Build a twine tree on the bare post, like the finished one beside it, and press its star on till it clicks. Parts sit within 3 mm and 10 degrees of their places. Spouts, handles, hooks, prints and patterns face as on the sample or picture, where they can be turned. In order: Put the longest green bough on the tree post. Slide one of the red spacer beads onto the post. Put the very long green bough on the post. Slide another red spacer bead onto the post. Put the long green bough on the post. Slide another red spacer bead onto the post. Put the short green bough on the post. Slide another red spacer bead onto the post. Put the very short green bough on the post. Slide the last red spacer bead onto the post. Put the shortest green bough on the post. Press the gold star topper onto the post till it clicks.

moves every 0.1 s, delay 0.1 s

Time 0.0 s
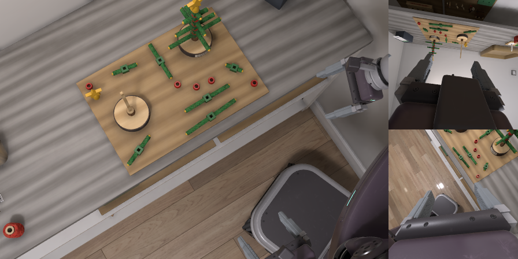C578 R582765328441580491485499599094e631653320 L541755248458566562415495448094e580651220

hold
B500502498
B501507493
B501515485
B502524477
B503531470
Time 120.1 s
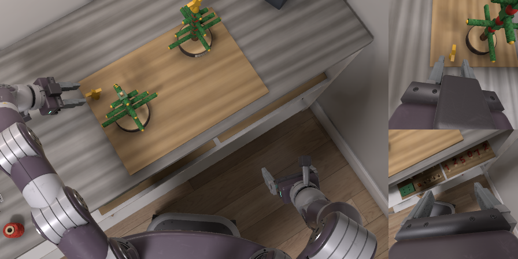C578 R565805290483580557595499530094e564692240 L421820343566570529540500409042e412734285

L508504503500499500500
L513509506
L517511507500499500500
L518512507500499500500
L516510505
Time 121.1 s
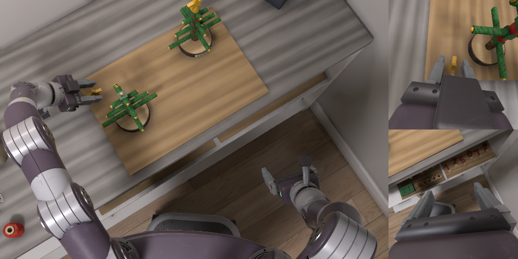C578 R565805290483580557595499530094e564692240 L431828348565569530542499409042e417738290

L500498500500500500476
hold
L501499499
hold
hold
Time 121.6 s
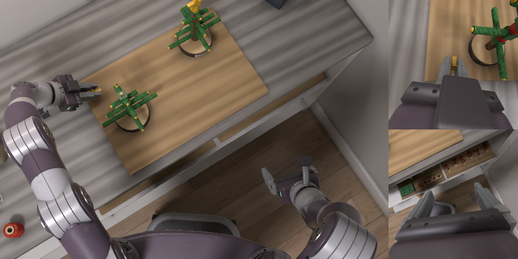C578 R565805290483580557595499530094e564692240 L431828349565569530542499409018e417738290

L500499499500500500482
hold
hold
hold
L500499499
L501493499
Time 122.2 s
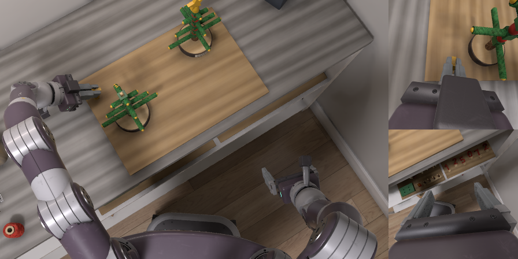C578 R565805290483580557595499530094e564692240 L431828349566569530542499409010e417739290

L502484498
L504470497
L507458495
L510450494
L512446493
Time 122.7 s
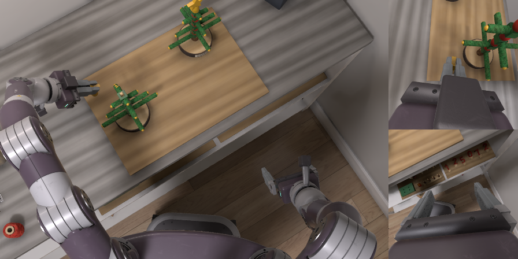C578 R565805290483580557595499530094e564692240 L433814347565570530543500409010e419729288

L514445492
L515445491
L517445490500502500500
L520446489500504500500
L524449487500506499500
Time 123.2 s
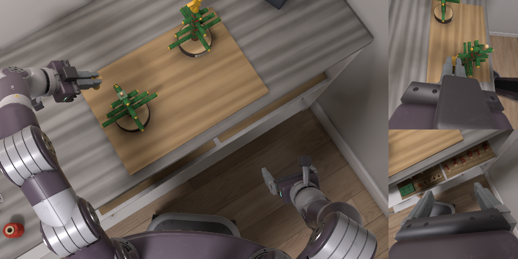C578 R565805290483580557595499530094e564692240 L440786343565570530541500409010e428707278

L527453485500507499500
L531463483500507499500
L534474481500507500500
L528485484
L518493489
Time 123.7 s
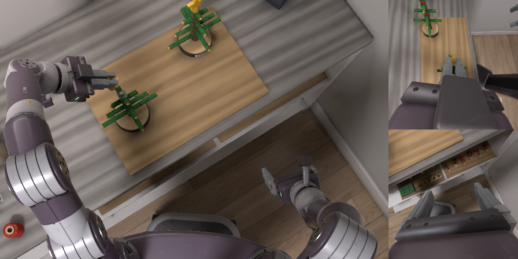C578 R565805290483580557595499530094e564692240 L456767335568570523531501405010e438694268

L509498494499501499500
hold
hold
hold
L500500499501497500500
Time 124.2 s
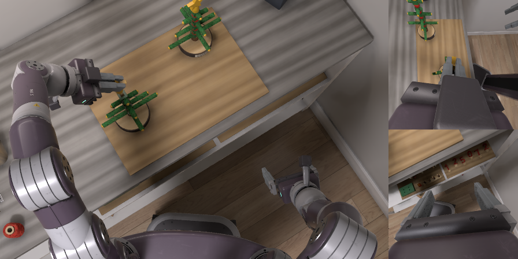C578 R565805290483580557595499530094e564692240 L459767334569570521530499405010e441692266

L500501500501493500500
L500503500500488500500
L500504500500485500500
L500507499500485501500
L499509499500488501500
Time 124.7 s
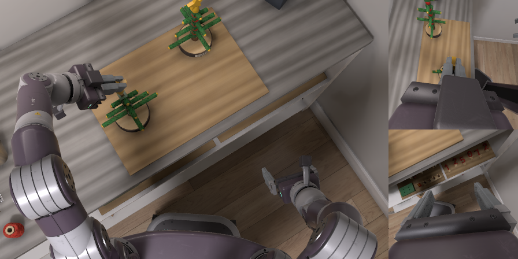C578 R565805290483580557595499530094e564692240 L459769334564569534547500412010e442690262

L499509499500493500500
L500509499
L500507499
L500506499
hold
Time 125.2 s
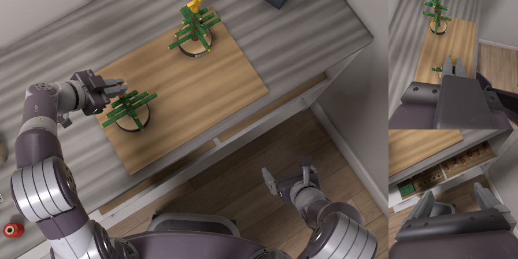C578 R565805290483580557595499530094e564692240 L459773334560569539555500416010e443690261

L500503499
hold
hold
L502503500
L502503501
hold
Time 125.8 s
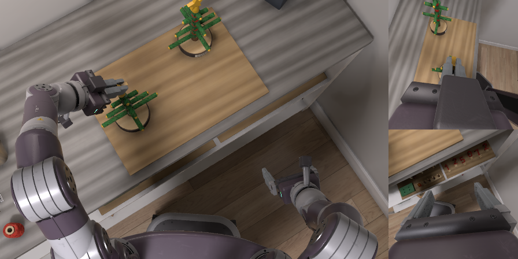C578 R565805290483580557595499530094e564692240 L459774334560569539555500416010e443690262

L498500501
L497499499
L497499498
L498499497
L500499496
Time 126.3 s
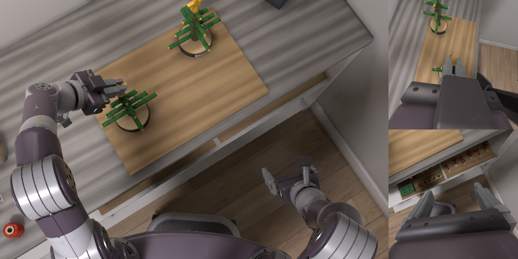C578 R565805290483580557595499530094e564692240 L458774335560569539555500416010e442691262

L501499496
L502499497
L503499498
L503499500
L502499501
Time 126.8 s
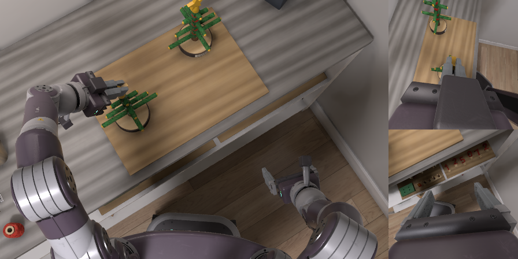C578 R565805290483580557595499530094e564692240 L459774334560569539555500416010e443690261

L501499502
L499499500
L498499498
hold
hold
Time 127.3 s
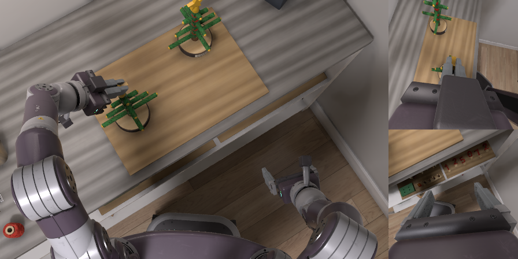C578 R565805290483580557595499530094e564692240 L459774334560569539555500416010e443691262

hold
L500502499
L500505499
L499508499
L499508499
L499511499
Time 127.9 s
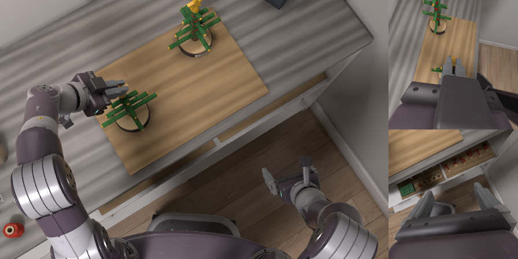C578 R565805290483580557595499530094e564692240 L459776334561569540555500416010e442691263

L500514499
hold
hold
L499510499
L499506499
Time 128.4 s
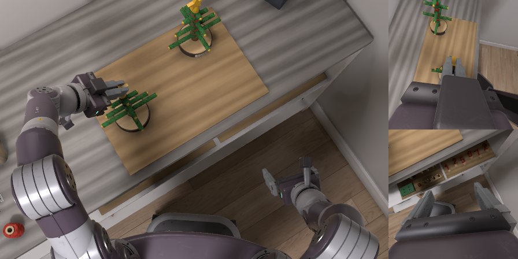C578 R565805290483580558595499530094e565692241 L459776334561568541555501416010e442692263

L499502499
L499499499
L499497499
L499495499
L500495499
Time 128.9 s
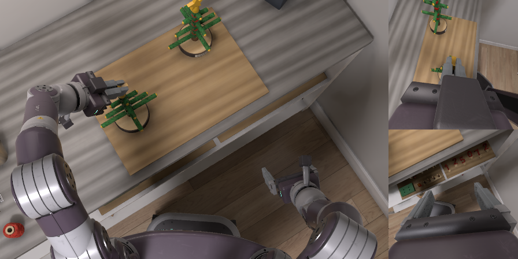C578 R565805290483580557595499530094e564692240 L459776334561569539555500416010e442691263

hold
hold
hold
L500500498
hold
L500501499
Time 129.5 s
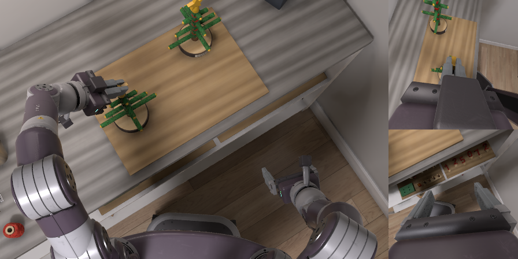C578 R565805290483580557595499530094e564692240 L459775334560570539555500416010e443691262

L500501499
hold
L500500499500500500535
hold
hold
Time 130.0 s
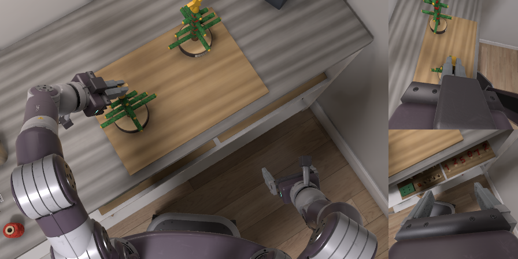C578 R565805290483580557595499530094e564692240 L459776334560569539555500416011e442691263

L500499499
L499498498
L495496496
L489492492500500500508
L479484486
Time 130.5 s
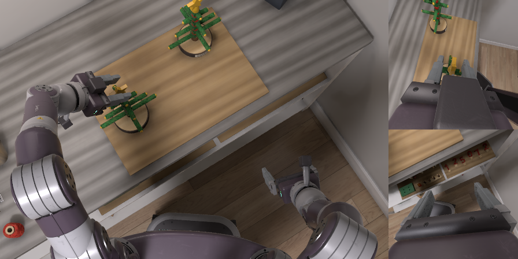C578 R565805290483580557595499530094e564692240 L458775334560570539555500416045e442691262

L471477480500500500514
L468473478
L469473479
L477479484
L486487490
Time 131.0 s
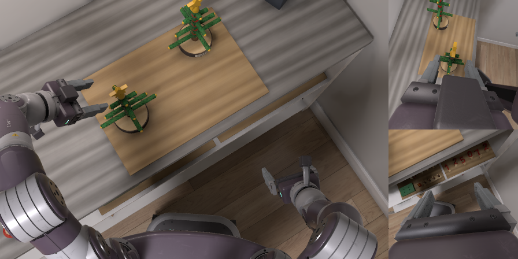C578 R565805290483580557595499530094e564692240 L444764324560569540555500416060e439687253

L494494495
hold
hold
L500499500
hold
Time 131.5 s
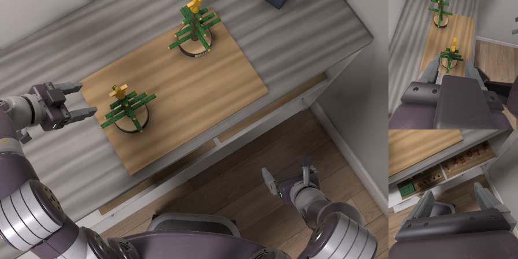C578 R565805290483580557595499530094e564692240 L440761322560570539555500416060e439686251

hold
hold
hold
hold
hold
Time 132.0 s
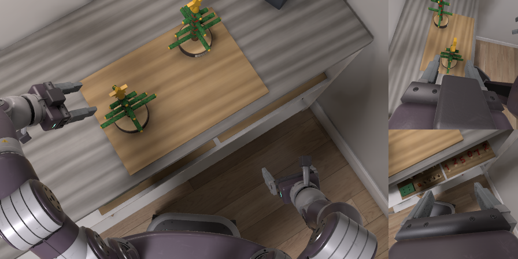C578 R565805290483580557595499530094e564692240 L440761322560570539555500416060e439686251

hold
hold
hold
hold
hold
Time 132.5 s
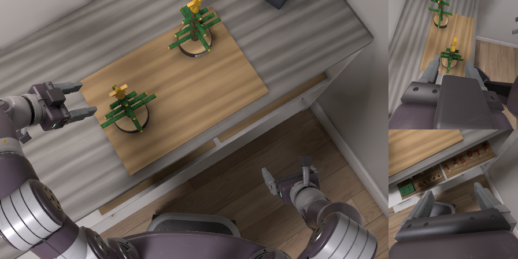C578 R565805290483580557595499530094e564692240 L440761322560570539555500416060e439686251

done
